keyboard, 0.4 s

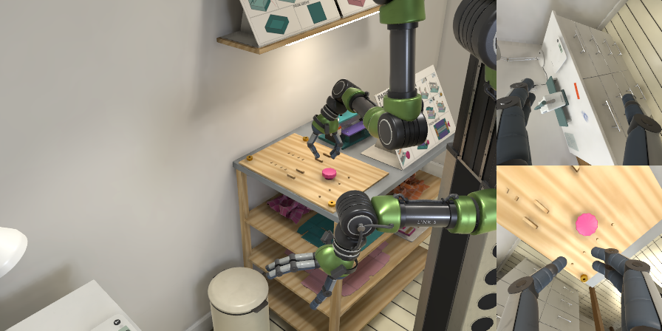R 223 860 1450, 2 100 -1, 100 -2 1, 36, tips 0 -27 146, 12 26 146, -12 27 147. L 60 798 765, -76 65 -1, 65 76 1, 126, tips 0 75 145, 12 -74 147, -12 -74 147. Base. Camera 996, -3 52 85, 100 6 0

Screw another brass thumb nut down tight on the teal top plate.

R> d5 f33 s87 i1 q14 j1
